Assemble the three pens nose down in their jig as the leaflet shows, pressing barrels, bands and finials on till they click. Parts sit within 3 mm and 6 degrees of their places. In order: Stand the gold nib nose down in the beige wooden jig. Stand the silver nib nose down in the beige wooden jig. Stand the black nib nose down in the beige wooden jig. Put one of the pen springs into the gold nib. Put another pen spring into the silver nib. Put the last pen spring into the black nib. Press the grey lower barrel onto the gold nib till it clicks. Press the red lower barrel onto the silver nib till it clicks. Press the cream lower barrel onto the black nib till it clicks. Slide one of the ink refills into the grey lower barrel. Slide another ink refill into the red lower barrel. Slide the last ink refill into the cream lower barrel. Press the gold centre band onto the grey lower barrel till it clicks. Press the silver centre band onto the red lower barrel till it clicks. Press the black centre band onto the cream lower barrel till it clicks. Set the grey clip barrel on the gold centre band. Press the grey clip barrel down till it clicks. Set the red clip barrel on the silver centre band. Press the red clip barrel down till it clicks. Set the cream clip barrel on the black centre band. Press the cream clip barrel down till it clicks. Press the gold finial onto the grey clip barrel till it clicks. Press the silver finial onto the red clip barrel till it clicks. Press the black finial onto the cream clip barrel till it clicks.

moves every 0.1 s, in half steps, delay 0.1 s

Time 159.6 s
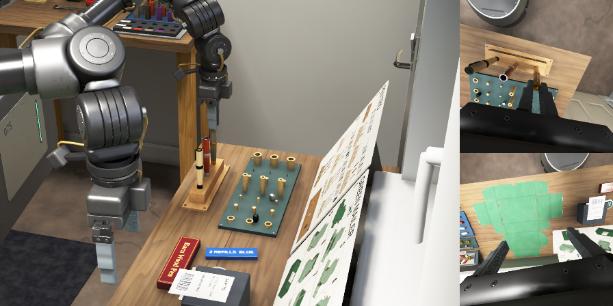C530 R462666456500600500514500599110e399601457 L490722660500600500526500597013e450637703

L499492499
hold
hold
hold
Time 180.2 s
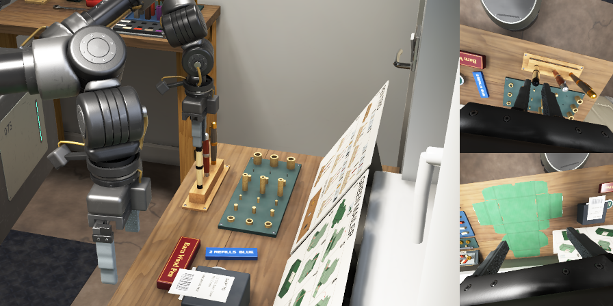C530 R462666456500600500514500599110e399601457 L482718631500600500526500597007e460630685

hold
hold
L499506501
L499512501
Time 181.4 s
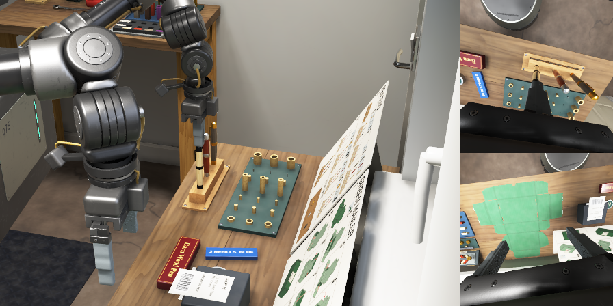C530 R461666456500600500514500599110e399601457 L482719631501600499526501597000e461631686

hold
L501520504
L501512504
L501504501
L501498501
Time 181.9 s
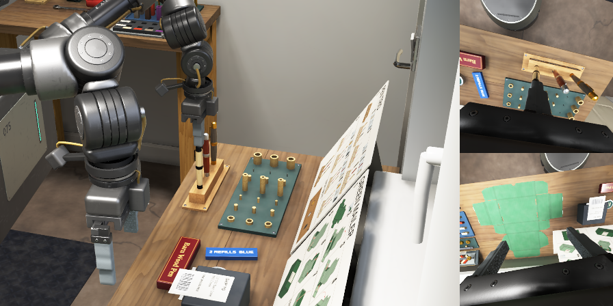C530 R462666456500600500514500599110e399601457 L482719631500600499526501597000e461631686

L500496500
L500496500501500499527
hold
L500498500
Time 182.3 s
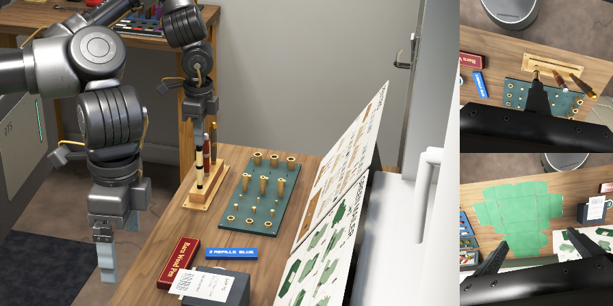C530 R462666456500600500514500599110e399601457 L482719631500600500526500597000e461630685

hold
L500500500
hold
L500502500
L500512500
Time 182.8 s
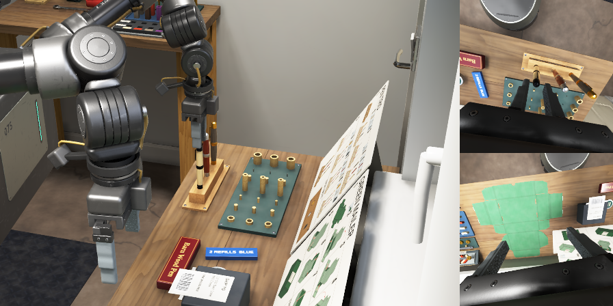C530 R462666456500600500514500599110e399601457 L482718631500600500526500597027e461630685

L500524500
L500522500
hold
L500502500
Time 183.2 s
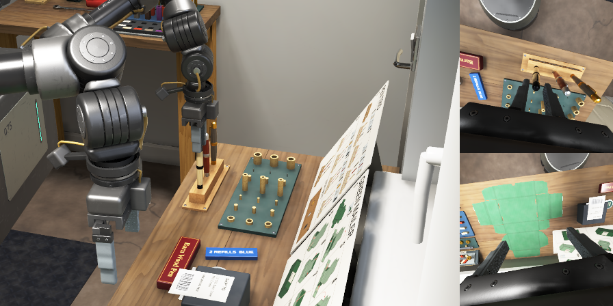C530 R462666456500600500514500599110e399601457 L482722631500600500526500597027e462633685

hold
L500500500500500500473
L500500500
hold
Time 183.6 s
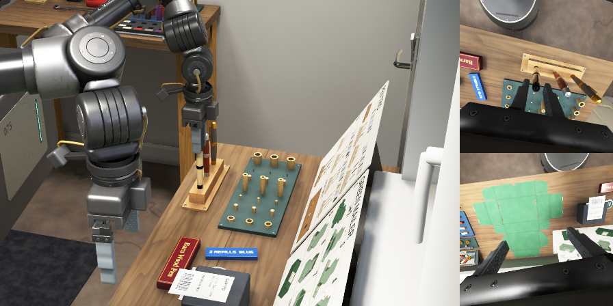C530 R462666456500600500514500599110e399601457 L482722631500600500526500597019e462633685

hold
hold
hold
L500498500
